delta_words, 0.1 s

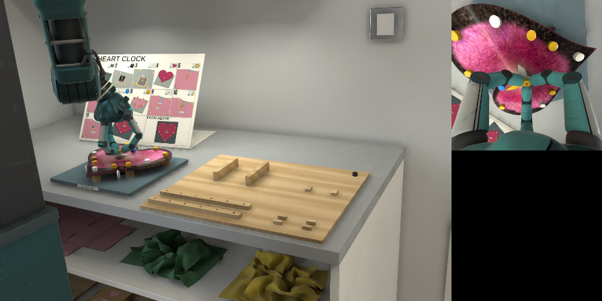R -311 398 1223, 0 100 0, -100 0 -9, 11, tips 0 -14 136, 12 7 136, -12 7 137. Base. Camera 1314, -2 32 95, 100 7 0

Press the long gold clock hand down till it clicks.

R right 0 open 2t500498500i502501500m498501500 B500500500
